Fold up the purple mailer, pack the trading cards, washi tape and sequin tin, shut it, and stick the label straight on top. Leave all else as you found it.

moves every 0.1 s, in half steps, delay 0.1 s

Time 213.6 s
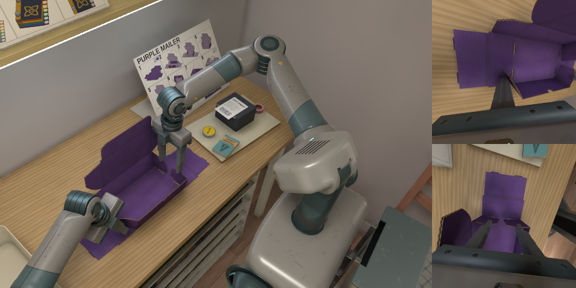C547 R484759465500600493576496435069e555673512 L453772411525592530545461581000e418715308

L552496558491522521500
L561502534492512512500
L558504516494504508500
L549506508
L513506515501500504500
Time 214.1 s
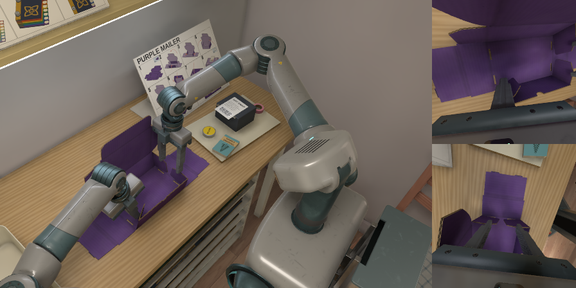C547 R484759465499600493576496435069e555673512 L461771422517596521561473575000e418712329

L470506526505500503500
L421506528512500505500
L386504521520500504500
L367500490522502504500e493504406
L363494460522502504500e494500383
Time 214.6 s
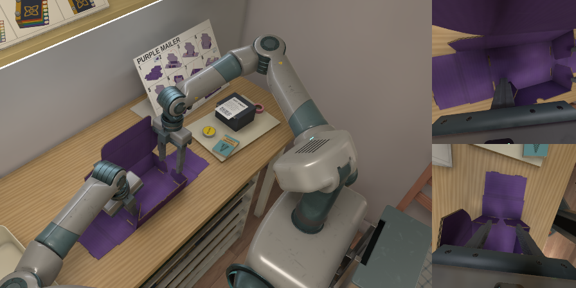C547 R484759465499600493576496435069e555673512 L455772426515596525562471573000e418713329

L361488440e497492386
L361486440504500499500e499488413
L362488471498500491500e499490472
L367492509493500482500e498492528
L394500552500500476500
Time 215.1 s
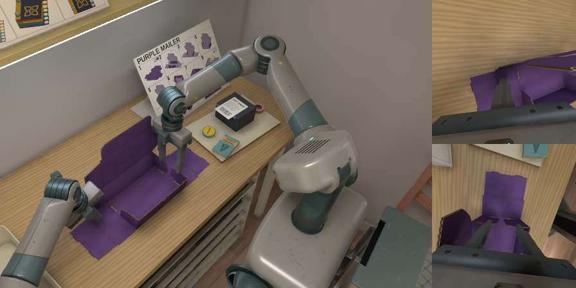C547 R484759465499600493576496435069e555673512 L429770417515593533562465570000e417712311

L430506578511500470500
L479512574526500469500
L522514553536500471500
L559514513544500478500
L582510482544500486500
